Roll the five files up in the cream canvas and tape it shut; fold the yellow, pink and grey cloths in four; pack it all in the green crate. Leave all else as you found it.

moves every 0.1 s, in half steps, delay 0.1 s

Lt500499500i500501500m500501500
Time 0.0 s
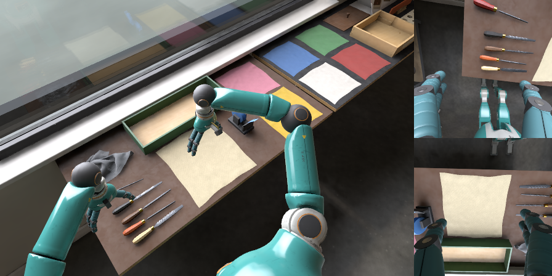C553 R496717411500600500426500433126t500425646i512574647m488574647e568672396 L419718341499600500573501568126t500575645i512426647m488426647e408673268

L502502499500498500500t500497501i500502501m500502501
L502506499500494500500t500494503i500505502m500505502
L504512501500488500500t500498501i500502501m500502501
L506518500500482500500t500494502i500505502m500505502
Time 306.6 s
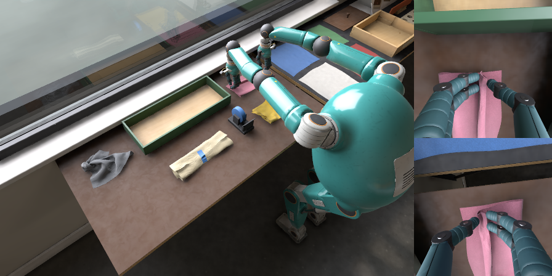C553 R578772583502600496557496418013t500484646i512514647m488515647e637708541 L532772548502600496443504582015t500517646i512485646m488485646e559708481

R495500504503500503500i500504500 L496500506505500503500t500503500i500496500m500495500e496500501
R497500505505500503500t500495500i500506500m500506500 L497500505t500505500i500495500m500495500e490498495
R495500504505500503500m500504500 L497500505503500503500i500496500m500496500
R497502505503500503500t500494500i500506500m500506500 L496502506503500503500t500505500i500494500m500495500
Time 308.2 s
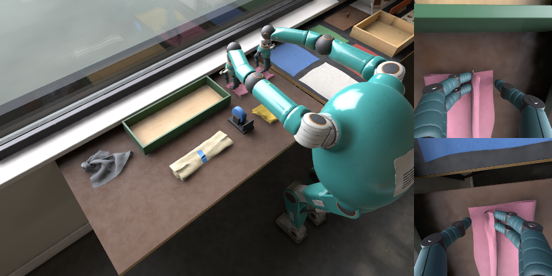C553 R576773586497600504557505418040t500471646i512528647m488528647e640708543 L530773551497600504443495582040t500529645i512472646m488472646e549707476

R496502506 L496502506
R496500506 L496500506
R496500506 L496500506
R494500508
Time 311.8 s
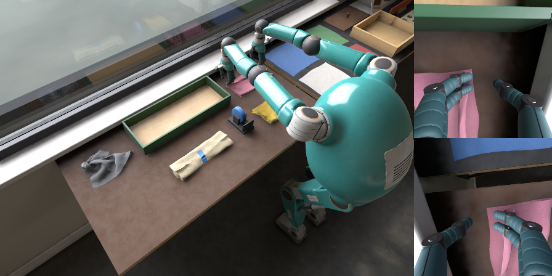C553 R569771596498600502558503419036t500473645i512526646m488526646e624707542 L523772560498600503442496581036t500527646i512474646m488474646e554708489

hold
B501500500
hold
hold
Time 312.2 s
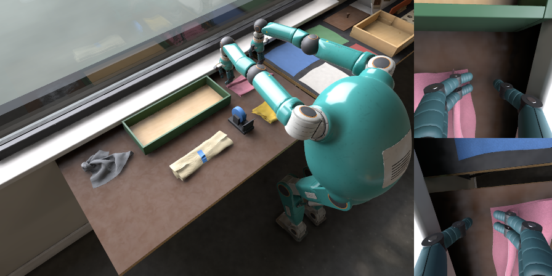C553 R568771597498600502558503419036t500473645i512526646m488526646e623707543 L522772561498600503442496581036t500527646i512474646m488474646e553708490

hold
R501496497e518498517 L502496499t500499499i500502500m500501500e471488488
R503492495t500502500i500498500m500498500e537496537 L504492494t500498499i500503500m500502500e445478473
R508490493 L505486490t500496499i500502500
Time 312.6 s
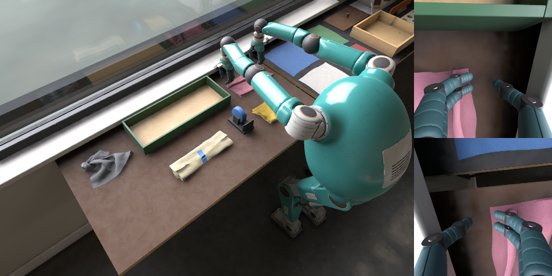C553 R568770596498600502558503419036t500473645i512526646m488526646e624707545 L523771561497600503442496581035t500526646i512474646m488475646e550707489

R511490488i500497500m500497500 L511486488t500497500i500503500m500502500
R512490486i500499500m500499500 L512488486t500498500i500502500
R513494483t500505499i500497499m500497499 L515492481499498498500t500495499i500505499m500504499
R516498478497498499500t500504500i500496500m500496500 L516494478497498497500t500497500i500504500m500504500
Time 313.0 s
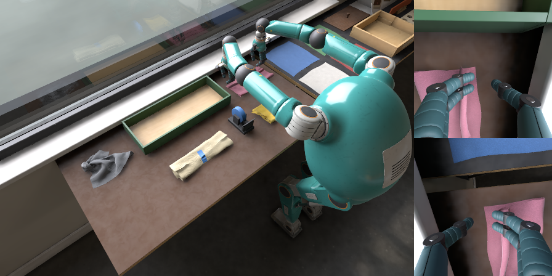C553 R571768594498600503558503419032t500475645i512524646m488524646e634706553 L525769558497600503442496581029t500523645i512477646m488477646e539702483

R517498476 L518496477t500498500i500502500m500501500
R519500475497498499500t500503501i500497501m500497501 L521498474497498499500t500499501i500502501m500501501
R522500472497498499500t500503501i500496501m500496501 L522498472t500497501i500504501m500504501
R523500467497498499500t500504500i500496500m500496500 L524498471497498497500t500496500
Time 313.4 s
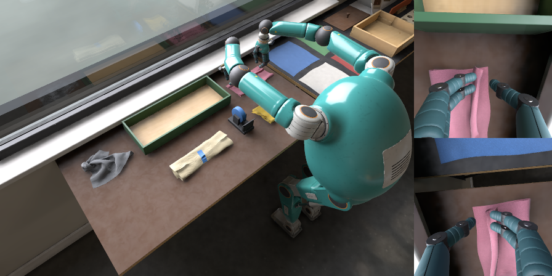C553 R575768588499600501560502420023t500479645i512520647m488520647e643705558 L529768553498600502440498580023t500520645i512481647m488479646e532698478

R523498467497498499500t500505500i500495500m500495500 L526498469t500495500i500506500m500505500
R523500467497498499500t500505500i500494500m500494500 L528500468497498497500t500495500m500506500
R523500467497498499500t500505500i500495500m500495500 L526500469t500498499i500503499m500503499
R519500473t500502499i500498499m500498499 L521500474499498498500t500494498i500506498m500505498
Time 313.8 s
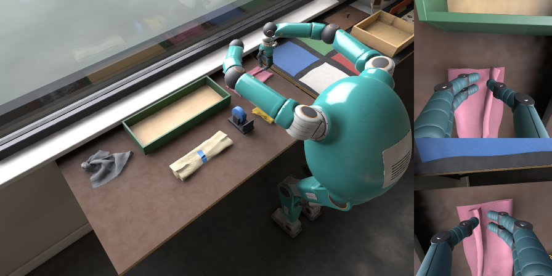C553 R580768581500600500561500421012t500485645i512514647m488514647e651705561 L534768546500600500439500580011t500514645i512487647m488485647e527695473

R514500479t500505498i500496498m500496498 L515500482499498498500t500499500i500502500m500502500
R507500489t500501500i500498500m500498500 L510500491t500496499i500504499m500504499
Rt500504499i500496499m500496499 Lt500493497i500505498m500506498
R500500500t500507497i500494498m500494498 Lt500501500i500500501m500499500
